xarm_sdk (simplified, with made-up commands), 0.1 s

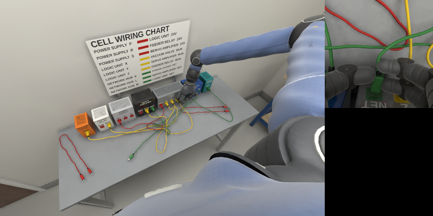R 668 -486 49, 5 7 -100, -12 99 7, 4, tips 0 -16 159, 15 6 159, -15 13 161. Base. Head -26 52. Camera 123 -42 831, 56 -27 -79, -44 -90 0
arm.set_servo_cartesian([667.5, -486.0, 48.7, 176.1, 3.4, -173.5])
arm.set_gripper_position(21)
arm.move_thumb(0.0, -16.4, 158.7)
arm.move_index(15.2, 6.5, 159.1)
arm.move_middle(-15.2, 13.3, 160.7)
base.move(0.0, 0.0, 0.0)
head.move(-25.9, 51.5)

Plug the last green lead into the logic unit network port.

arm.set_servo_cartesian([670.9, -486.2, 46.2, 177.2, 3.3, -173.8])
arm.set_gripper_position(0)
arm.move_thumb(0.0, 3.6, 145.5)
arm.move_index(15.2, -8.1, 149.8)
arm.move_middle(-15.2, -4.4, 150.6)
base.move(0.1, 0.0, 0.0)
